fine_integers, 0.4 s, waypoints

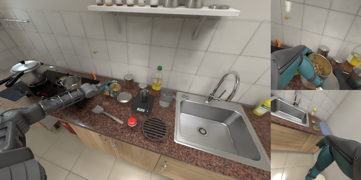R 397 -497 1038, 0 0 -100, 100 0 0, 96, tips 15 -12 123, 21 106 124, 4 106 125, -13 107 122. L 530 637 971, 64 -36 -68, -56 -82 -9, 80, tips 16 4 125, 20 -91 126, 3 -92 125, -13 -91 121. Base. Head 47 42. Camera 217 61 1538, 51 54 -67, 73 -68 0
39738,-49676,103771,-22206,-22205,6,9600,1493,-1202,12307,2112,10564,12424,394,10632,12533,-1255,10668,12163,53008,63708,97091,26035,-8620,11786,8001,1633,356,12479,2049,-9126,12566,331,-9164,12488,-1286,-9095,12122,0,0,0,8174,7368

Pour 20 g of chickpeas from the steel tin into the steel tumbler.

39780,-49663,103787,-22211,-22208,-5,9600,1492,-1200,12307,2112,10562,12425,393,10631,12533,-1256,10666,12164,58949,59562,98184,25148,-11994,9338,6554,1651,-3328,12523,2042,-6992,12467,369,-7559,12321,-1246,-8517,12135,-4,4,0,8172,7368
